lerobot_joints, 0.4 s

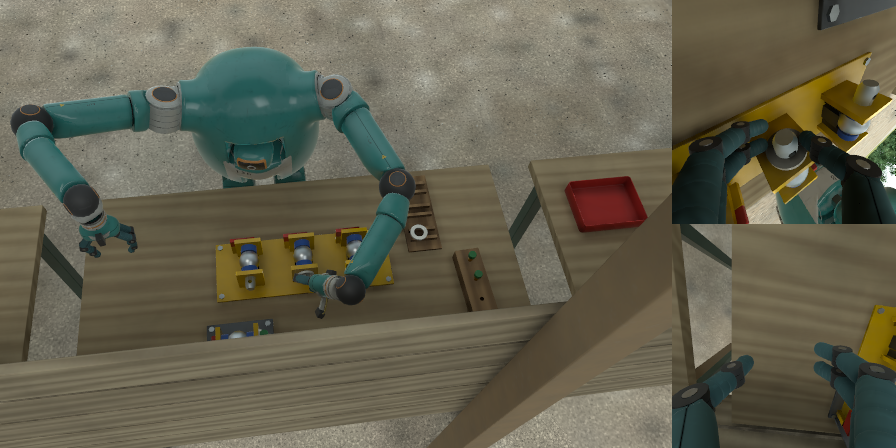R joints 120 99 -86 109 110 -95 -65, 424 -373 205, -1 0 -100, -19 98 0, 66, tips 0 -42 146, 12 41 147, -12 41 147. L joints 98 48 -78 64 -49 92 -74, 509 107 68, -47 -42 -78, -17 -82 55, 33, tips 0 25 145, 12 -25 147, -12 -25 146. Torso joints 437. Base. Camera 1164 75 1558, -48 8 -87, 12 99 2
{"right_j1.pos": 119.7, "right_j2.pos": 98.8, "right_j3.pos": -86.1, "right_j4.pos": 108.8, "right_j5.pos": 110.3, "right_j6.pos": -95.1, "right_j7.pos": -65.0, "right_grip.pos": 52, "right_thumb_x.pos": 0.0, "right_thumb_y.pos": -42.3, "right_thumb_z.pos": 145.5, "right_index_x.pos": 11.5, "right_index_y.pos": 40.8, "right_index_z.pos": 146.8, "right_middle_x.pos": -11.5, "right_middle_y.pos": 40.8, "right_middle_z.pos": 146.8, "left_j1.pos": 98.2, "left_j2.pos": 48.3, "left_j3.pos": -77.6, "left_j4.pos": 63.8, "left_j5.pos": -49.5, "left_j6.pos": 91.9, "left_j7.pos": -73.6, "left_grip.pos": 26, "left_thumb_x.pos": 0.0, "left_thumb_y.pos": 25.2, "left_thumb_z.pos": 145.1, "left_index_x.pos": 11.5, "left_index_y.pos": -25.2, "left_index_z.pos": 146.5, "left_middle_x.pos": -11.5, "left_middle_y.pos": -25.2, "left_middle_z.pos": 146.1, "t1.pos": 436.9, "forward.pos": 0.0, "left.pos": 0.0, "turn_left.pos": 0.0}

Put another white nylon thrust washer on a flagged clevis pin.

{"right_j1.pos": 119.7, "right_j2.pos": 98.8, "right_j3.pos": -86.1, "right_j4.pos": 108.8, "right_j5.pos": 110.3, "right_j6.pos": -95.1, "right_j7.pos": -65.0, "right_grip.pos": 52, "right_thumb_x.pos": 0.0, "right_thumb_y.pos": -42.0, "right_thumb_z.pos": 145.5, "right_index_x.pos": 11.5, "right_index_y.pos": 41.4, "right_index_z.pos": 146.8, "right_middle_x.pos": -11.5, "right_middle_y.pos": 41.4, "right_middle_z.pos": 146.8, "left_j1.pos": 98.1, "left_j2.pos": 48.8, "left_j3.pos": -77.5, "left_j4.pos": 65.0, "left_j5.pos": -49.5, "left_j6.pos": 91.5, "left_j7.pos": -73.1, "left_grip.pos": 25, "left_thumb_x.pos": 0.0, "left_thumb_y.pos": 25.8, "left_thumb_z.pos": 145.5, "left_index_x.pos": 11.5, "left_index_y.pos": -23.8, "left_index_z.pos": 146.7, "left_middle_x.pos": -11.5, "left_middle_y.pos": -24.1, "left_middle_z.pos": 146.5, "t1.pos": 436.9, "forward.pos": 0.0, "left.pos": 0.0, "turn_left.pos": 0.0}
